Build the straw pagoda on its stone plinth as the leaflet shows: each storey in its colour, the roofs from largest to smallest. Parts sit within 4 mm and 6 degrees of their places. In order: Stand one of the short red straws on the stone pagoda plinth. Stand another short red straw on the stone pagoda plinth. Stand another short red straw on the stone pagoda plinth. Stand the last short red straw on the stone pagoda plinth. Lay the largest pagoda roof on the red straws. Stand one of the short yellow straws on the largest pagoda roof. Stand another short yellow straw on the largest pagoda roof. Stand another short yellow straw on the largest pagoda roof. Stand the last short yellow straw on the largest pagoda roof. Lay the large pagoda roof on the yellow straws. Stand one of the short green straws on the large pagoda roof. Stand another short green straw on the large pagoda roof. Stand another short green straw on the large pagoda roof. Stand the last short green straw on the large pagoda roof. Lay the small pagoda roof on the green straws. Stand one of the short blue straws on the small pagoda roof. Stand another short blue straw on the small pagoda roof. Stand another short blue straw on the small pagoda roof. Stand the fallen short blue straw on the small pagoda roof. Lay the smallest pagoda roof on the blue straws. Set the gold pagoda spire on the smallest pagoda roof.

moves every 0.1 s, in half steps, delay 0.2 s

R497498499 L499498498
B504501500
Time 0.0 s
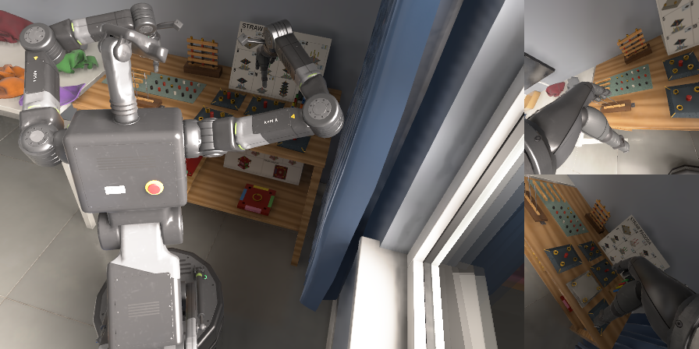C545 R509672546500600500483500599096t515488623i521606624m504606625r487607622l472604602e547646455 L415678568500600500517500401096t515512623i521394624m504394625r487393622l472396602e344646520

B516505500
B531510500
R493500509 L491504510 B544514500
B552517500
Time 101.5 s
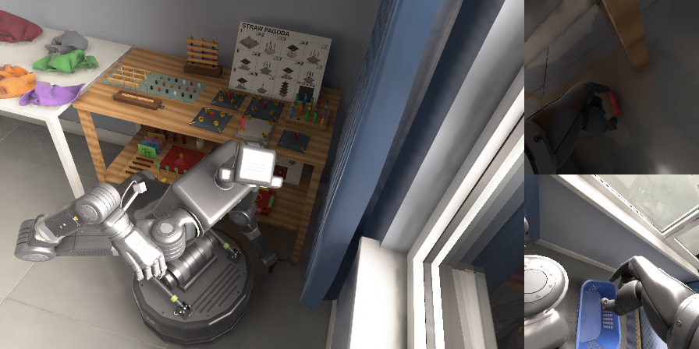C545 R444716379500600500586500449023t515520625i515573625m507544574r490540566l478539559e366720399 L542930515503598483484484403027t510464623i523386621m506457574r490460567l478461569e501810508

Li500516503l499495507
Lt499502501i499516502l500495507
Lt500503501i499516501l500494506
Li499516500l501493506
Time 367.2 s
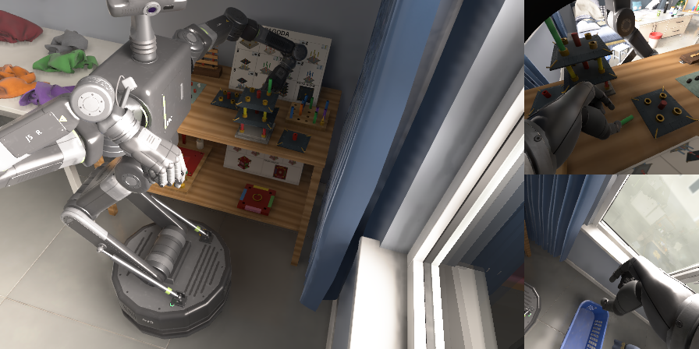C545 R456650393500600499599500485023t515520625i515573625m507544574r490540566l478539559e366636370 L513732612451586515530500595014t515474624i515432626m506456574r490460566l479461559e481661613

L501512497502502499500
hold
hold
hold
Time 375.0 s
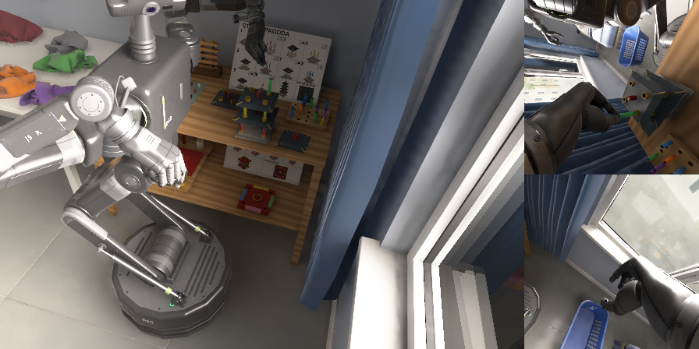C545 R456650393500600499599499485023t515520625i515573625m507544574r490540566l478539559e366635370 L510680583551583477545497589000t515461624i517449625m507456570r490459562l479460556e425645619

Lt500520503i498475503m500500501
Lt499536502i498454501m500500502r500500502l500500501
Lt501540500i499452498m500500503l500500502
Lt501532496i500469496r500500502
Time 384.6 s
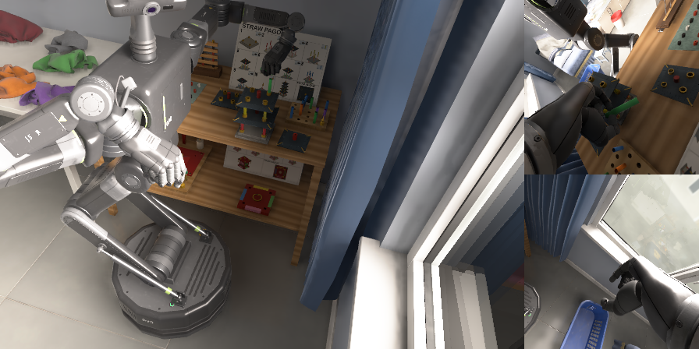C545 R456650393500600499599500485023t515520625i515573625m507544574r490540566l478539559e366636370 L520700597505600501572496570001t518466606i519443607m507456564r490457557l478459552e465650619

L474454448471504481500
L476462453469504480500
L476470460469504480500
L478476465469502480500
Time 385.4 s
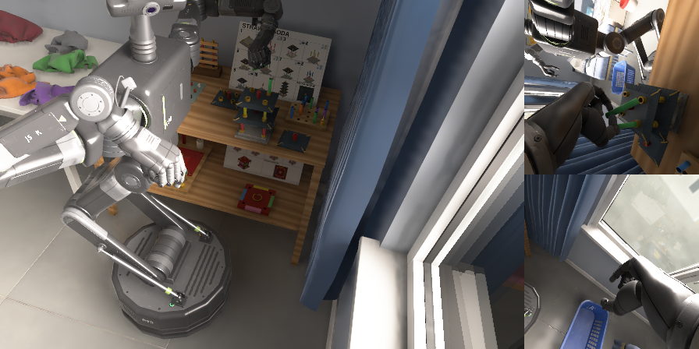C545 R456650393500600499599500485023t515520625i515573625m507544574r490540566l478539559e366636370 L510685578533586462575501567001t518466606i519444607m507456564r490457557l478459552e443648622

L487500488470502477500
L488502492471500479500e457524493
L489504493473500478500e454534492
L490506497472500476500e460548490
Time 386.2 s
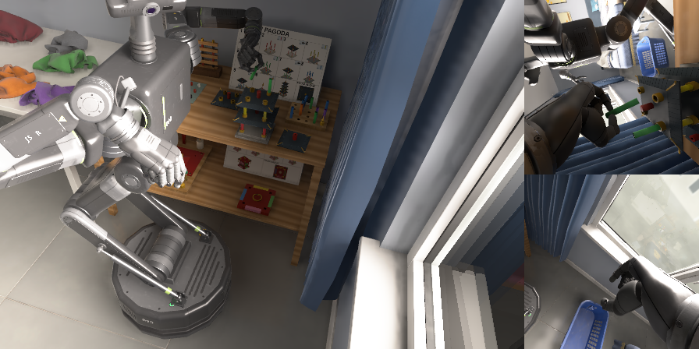C545 R456651393500600499599499485023t515520625i515573625m507544574r490540566l478539559e367636370 L505684573556548433576503565001t518466606i519444607m507456564r490457557l478459552e425659619

L498512505480498482500e483564479
L498512507481498484500e487564477
L498512507481500484500e493566475
L499510509484500487500e496554478
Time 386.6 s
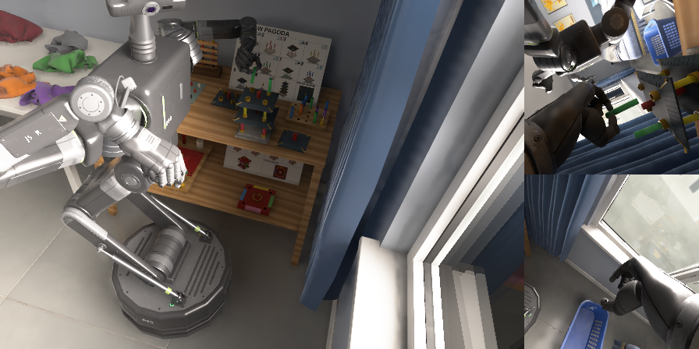C545 R456650393500600499599500485023t515520625i515573625m507544574r490540566l478539559e367635370 L504686574562528427576502565001t518466606i519444607m507456564r490457557l478459552e421672615

L502506506488498490500e497540482
L501504502
hold
hold
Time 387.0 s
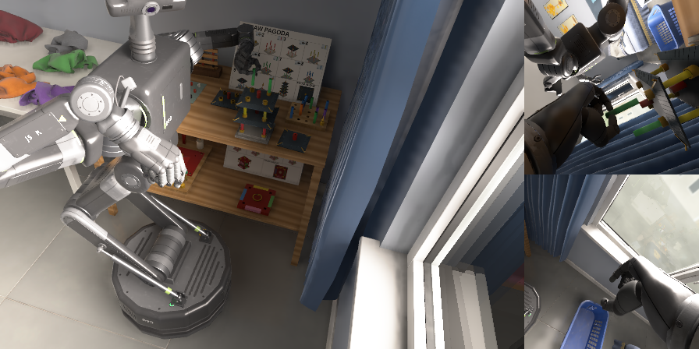C545 R456650393500600499599499485023t515520625i515573625m507544574r490540566l478539559e367635370 L504687576565514425575503566001t518466606i519444607m507456564r490457557l478459552e420683610

hold
L502508499e500512494
L502514499e501518491
L502516499e502524489
L502512499e502522489
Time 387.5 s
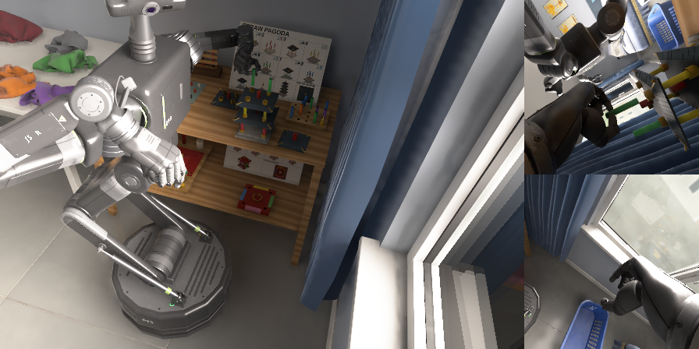C545 R456650393500600499599499485023t515520625i515573625m507544574r490540566l478539559e367635370 L504688576565514425575502566001t518466606i519444607m507456564r490457557l478459552e420685610

L502508499
L502504499
hold
hold
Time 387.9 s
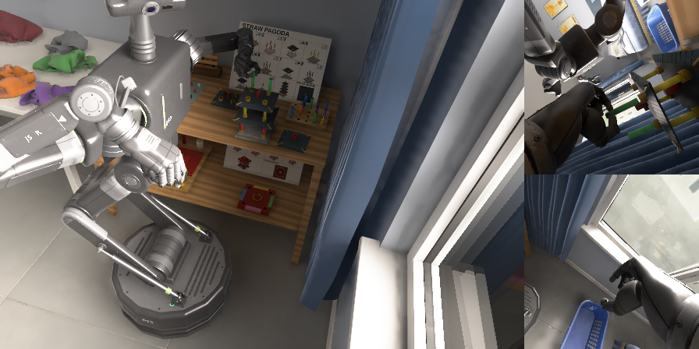C545 R456650393500600499599500485023t515520625i515573625m507544574r490540566l478539559e367635370 L504691576565514425575503566001t518466606i519444607m507456564r490457557l478459552e421689608

hold
L503500497
L503502497
L501504497
L502504499
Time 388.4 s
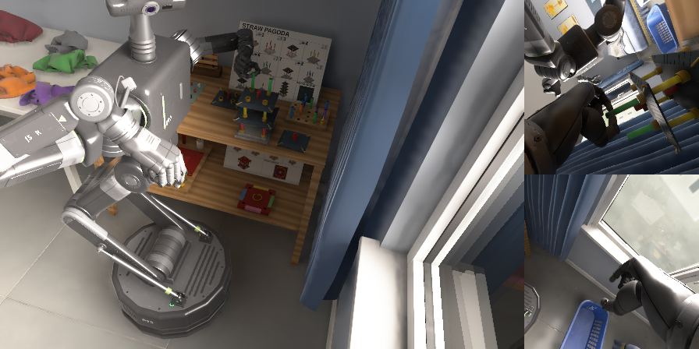C545 R456650393500600499599499485023t515520625i515573625m507544574r490540566l478539559e367635370 L504691575565514425575503566001t518466606i519444607m507456564r490457557l478459552e420689608

L502506499
L502506499
L502504499
L502502499
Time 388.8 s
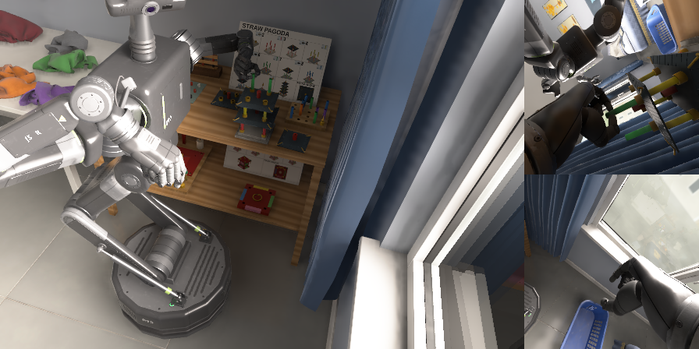C545 R456650393500600499599499485023t515520625i515573625m507544574r490540566l478539559e367635370 L504692575565514425575503566001t518466606i519444607m507456564r490457557l478459552e420689608

hold
hold
hold
L501504497t500499499i500502499
L501508497t501500500i500501500
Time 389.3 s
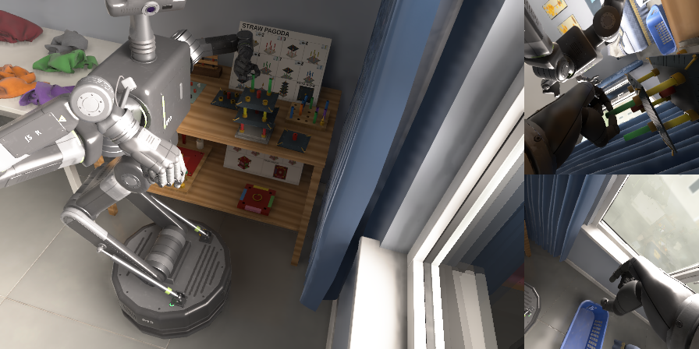C545 R456650393500600499599499485023t515520625i515573625m507544574r490540566l478539559e367635370 L504693576565514425575503566001t518466606i519444607m507456564r490457557l478459552e420690607

L502508499t500501500i500499500
Lt500502500i500498500
Lt500503500i500498500
L504498499t500503500i500497500
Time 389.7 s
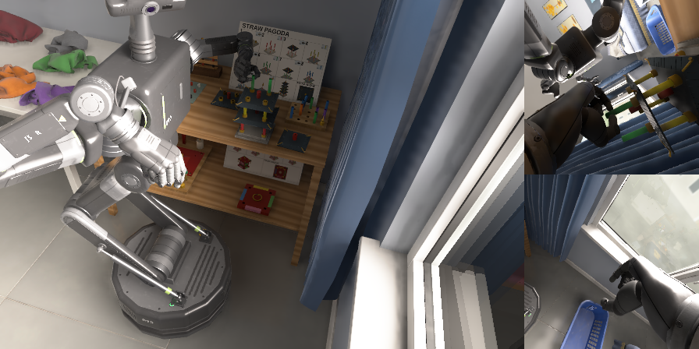C545 R456650393500600499599499485023t515520625i515573625m507544574r490540566l478539559e367635370 L504694575565514425575503566002t518466606i519442608m507456564r490457557l478459552e420690607

L502490499t499508500i499491500m500501504r500500502l500500502
L502480499i498490500m500500506
L502468499m500500506r501503504l501502505
L500458500i499497500m500500506r500501504
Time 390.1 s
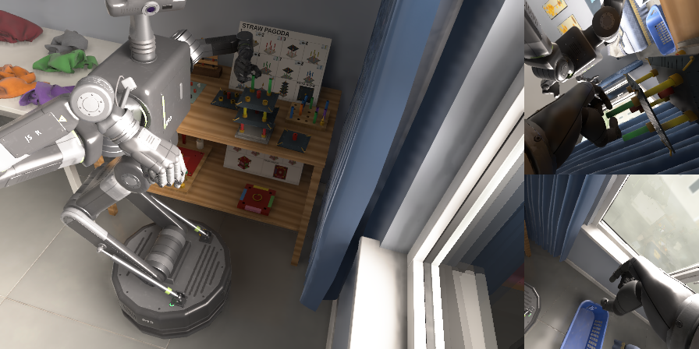C545 R456650393500600499599500485023t515520625i515573625m507544574r490540566l478539559e367635370 L504693576565514425575502566012t518473606i518436608m507456566r490458558l478459553e420690607

L498452501502496506500l500501504
L498448501504492511500r500500502l500500502
L500450500504490518500m500500501r500500502l500500502
L499460498504490518500r500500502
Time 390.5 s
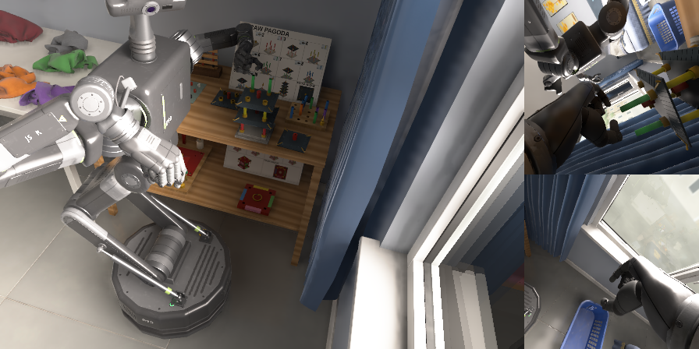C545 R456650393500600499599500485023t515520625i515573625m507544574r490540566l478539559e367635370 L503685576566517427574504567017t517476606i517431608m507456573r490459563l478461558e420687608

L501478497502492512500r500500502
L502492499
Lr500501501
hold
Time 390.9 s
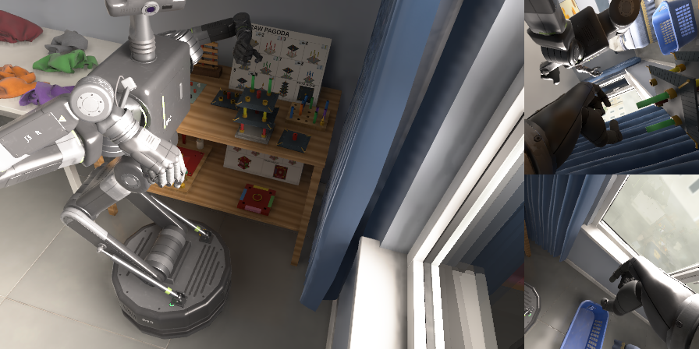C545 R456650393500600499599499485023t515520625i515573625m507544574r490540566l478539559e367635370 L503679576568526431569509572017t517476606i517431608m507456574r490459565l478461560e418683610

hold
hold
hold
L502500499
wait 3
Lt500500502i500499502
Lt501505508i499492510
Lt502518517i498478517
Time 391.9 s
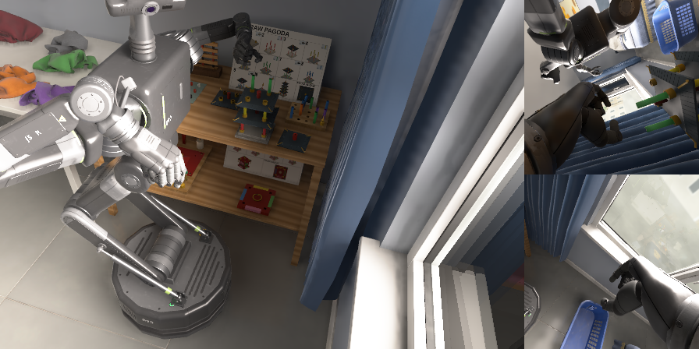C545 R456650393500600499599499485023t515520625i515573625m507544574r490540566l478539559e367635370 L503679576568525431569509572017t517476606i517431608m507456574r490460566l478461560e418683610

Lt499530515i499471513
Lt498530508i500477505
Lt498518501
Lt498507499i500494499
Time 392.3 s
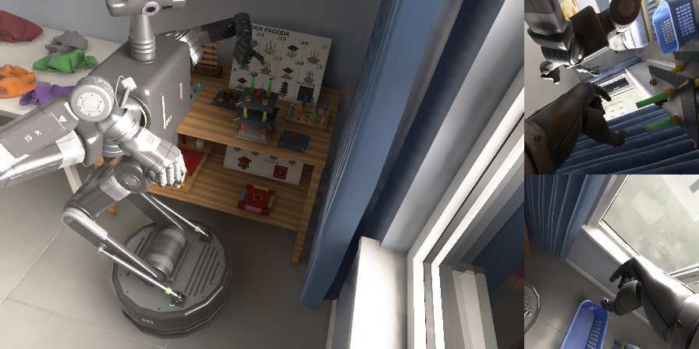C545 R456650393500600499599499485023t515520625i515573625m507544574r490540566l478539559e367635370 L503679576568525431569509572054t518499624i515404625m507456574r490460566l478461560e418683610

Lt499503499
hold
hold
L519506499500494506500t500489501i500505501
L537512501500488513500t500483502i500510502
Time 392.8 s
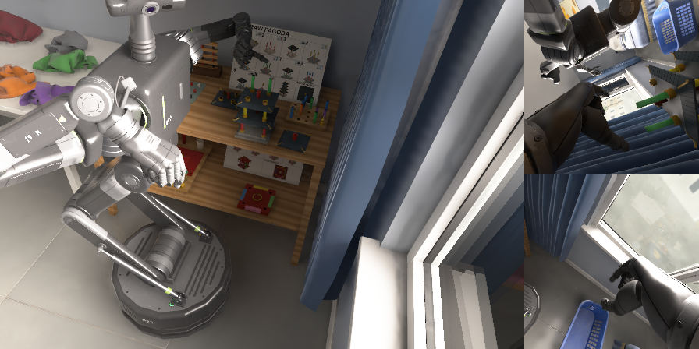C545 R456650393500600499599499485023t515520625i515573625m507544574r490540566l478539559e367635370 L503679576568525431569509572071t515512623i515394624m507456574r490460566l478461560e418683610

L552518502499480520500t500484501i500511501e520510503
L558520502498476524500t500487500i500513500e520514501
L558520502497472527500t500488500i500511500e517502504
L556520500498472529500t500486500i500512500
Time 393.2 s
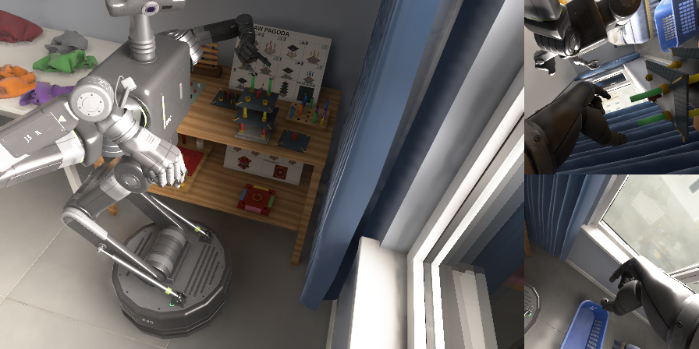C545 R456650393500600499599499485023t515520625i515573625m507544574r490540566l478539559e367635370 L509681577571531437562515577052t515497625i515404626m507456574r490460566l478461560e421683611

L551518500498472529500t500489500i500512500
L549518501498472529500t500497500i500512500
L547518499499472526500t500499500i500505500
L545518500499472526500t500498500i500504500
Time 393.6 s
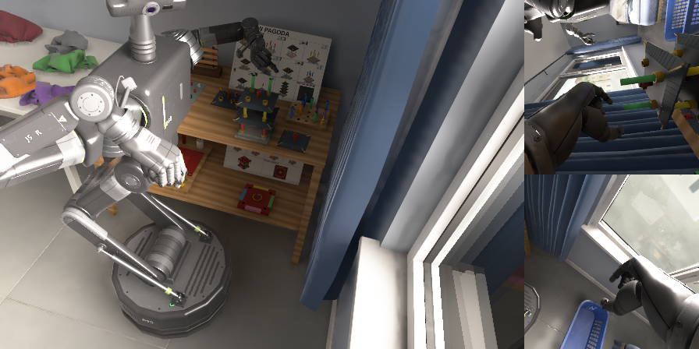C545 R456650393500600499599499485023t515520625i515573625m507544574r490540566l478539559e367636370 L521686578574545450542527587029t515482625i515420625m507456574r490460566l478461560e424681613

L547518499497472527500i500504499l500500499
L545518500498472529500t500499500i500501500l501500500
L545516500498472529500t500498500i500503500
L545516500499472526500t499500500i500499501
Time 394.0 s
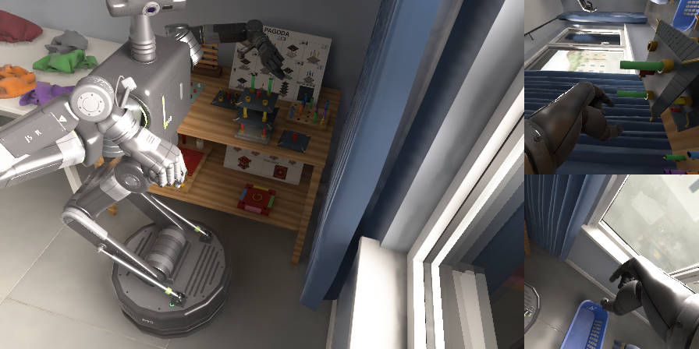C545 R456650393500600499599499485023t515520625i515573625m507544574r490540566l478539559e367636370 L530691579573559464518534592023t515480625i515427625m507456574r490460566l478461560e428676616

L544518498499472526500i500499500
L544518498499472526500
L544518498497472527500
L543520501498472529500
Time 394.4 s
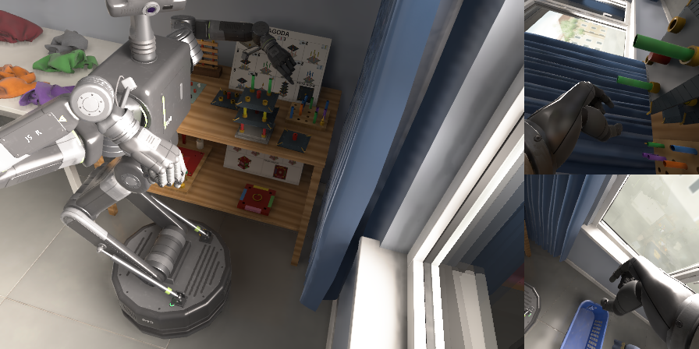C545 R456650393500600499599499485023t515520625i515573625m507544574r490540566l478539559e367636370 L539695579565572477492537593022t515479625i515428626m507456574r490460566l479461560e433669619

L543522501498472529500
L546522502500472528500
L545522500499472526500
L545522500497472527500
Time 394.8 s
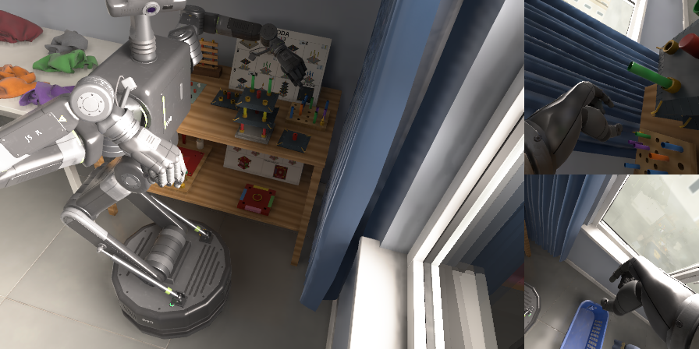C545 R456650393500600499599499485023t515520625i515573625m507544574r490540566l478539559e366636370 L548700580553584488467534588023t515480625i515427625m507456574r490460566l479461560e442660621

L545526500497472527500
L545528500498472529500
L546530502500472528500
L546534502500472528500
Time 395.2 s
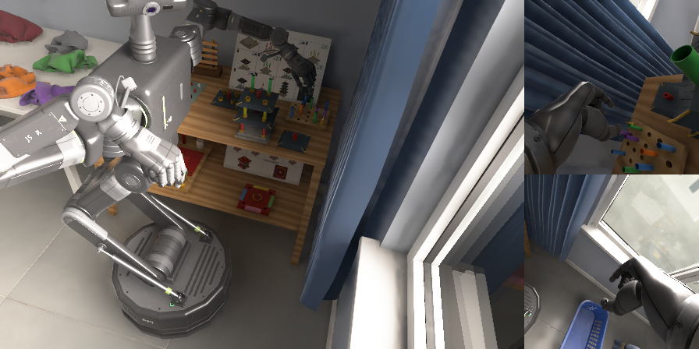C545 R456650393500600499599499485023t515520625i515573625m507544574r490540566l478539559e366636370 L556706581537593495444526578023t515480625i515427625m507456574r490460566l479461560e454654621

L548540501500472528500
L546544502497472527500
L539550502499472526500
L530552501498474524500
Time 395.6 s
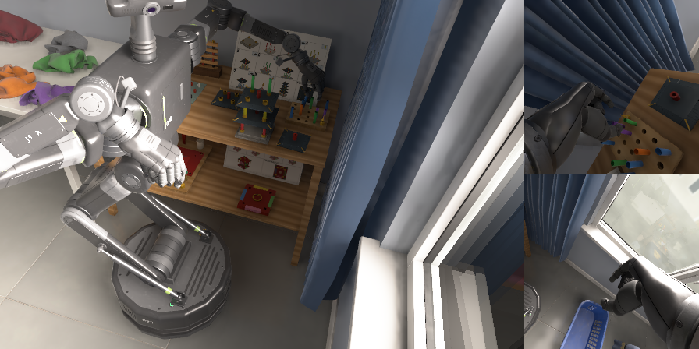C545 R456650393500600499599499485023t515520625i515573625m507544574r490540566l478539559e366636370 L565713582518598500426514565023t515480625i515427625m507456574r490460566l479461560e468652619

L520544501500482517500
L509532501501490508500
L504516499
L501506497500500500500
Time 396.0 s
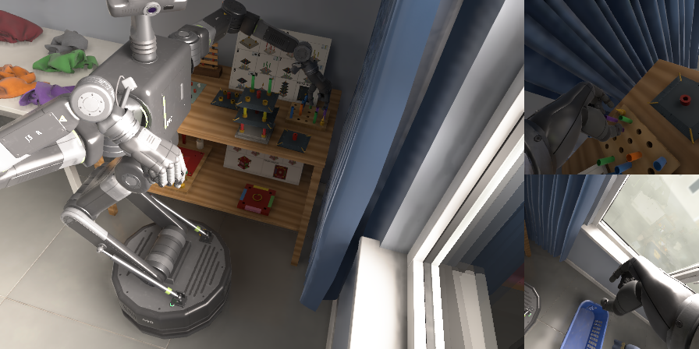C545 R456650393500600499599500485023t515520625i515573625m507544574r490540566l478539559e366636370 L571724582501600500414501551023t515480625i515427625m507456574r490460566l479461560e479652614

hold
hold
L502518499t501497500i500502500
L502536499t501494500i500504500
